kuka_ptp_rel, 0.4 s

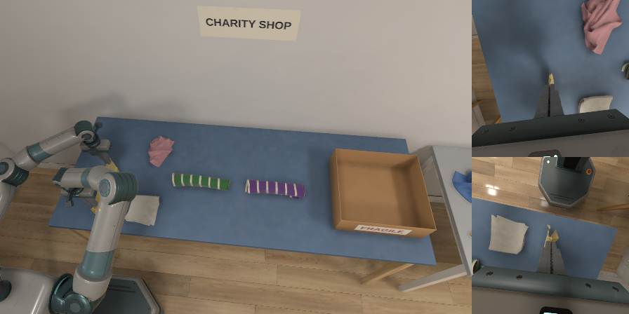R joints 133 20 -121 119 122 -62 76, 470 -66 978, 0 0 -100, -6 100 0, 2. L joints 101 1 -89 57 99 -97 -119, 704 -51 976, 0 1 -100, 7 -100 -1, 2. Torso joints 594. Base. Camera 3 -807 2245, 53 7 -85, 10 -99 -2

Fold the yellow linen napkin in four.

R: PTP_REL {A1 -0.03, A2 0.03, A3 -0.04, A4 0.02, A5 -0.09, A6 0.07, A7 0.14}
R: GRIP(5.3)
L: PTP_REL {A1 -0.03, A2 0.01, A3 0.03, A4 0.17, A5 -0.12, A6 0.14, A7 0.05}
L: GRIP(0.0)
